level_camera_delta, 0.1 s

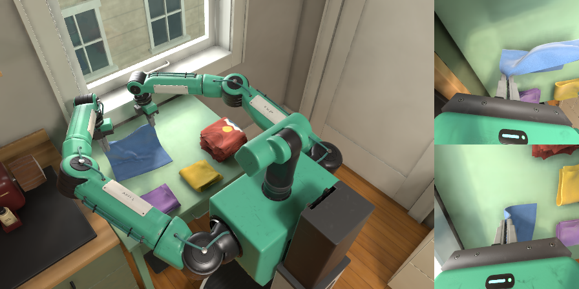R -271 1012 1047, 12 99 -1, 64 -8 -76, 3. L -434 1016 904, 13 98 -14, 96 -9 25, 4. Base. Camera 1912, 0 74 67, 100 -1 0

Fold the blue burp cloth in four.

R491511510502500502502 L491511509504503503502
